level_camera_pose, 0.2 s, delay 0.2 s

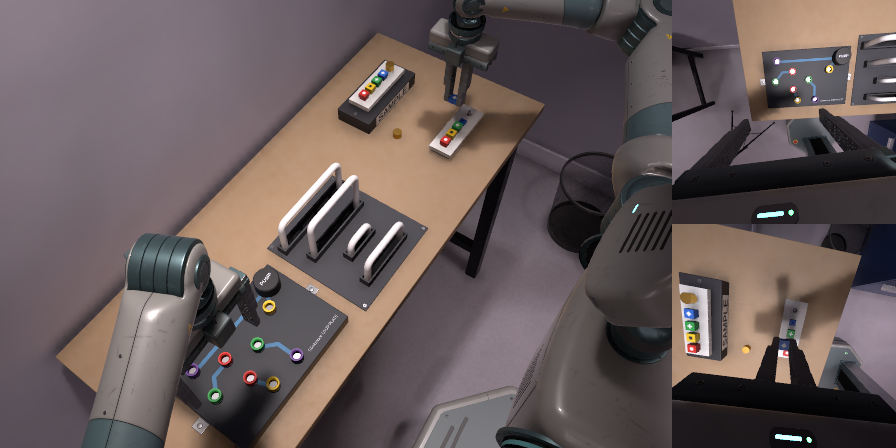R 204 947 932, -1 100 0, 82 0 -57, 18. L -205 799 300, 0 100 0, 52 0 85, 128. Base. Camera 1065, -5 84 54, 100 6 0
R551737483499600500582500443018 L449700325500600500552500585128 B500500500

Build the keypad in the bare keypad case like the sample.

R559752486500600500581500441001
